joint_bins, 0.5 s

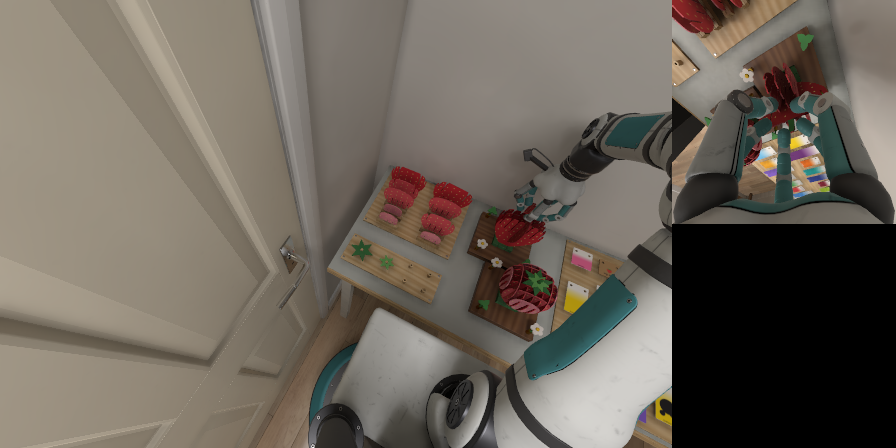R joints 4 29 98 0 54 78, 610 -40 196, -1 0 -100, 13 -99 0, 33, tips 0 -25 147, 24 -7 147, 14 20 146, -14 20 146, -24 -7 147. Torso joints 710. Base. Camera 1 219 831, 44 24 -87, 48 -88 0

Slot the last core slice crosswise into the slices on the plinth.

127 133 133 129 117 105 53 128 128 128 128 127 128 128 128 128 128 128 128 128 127 128 128 128 128 128
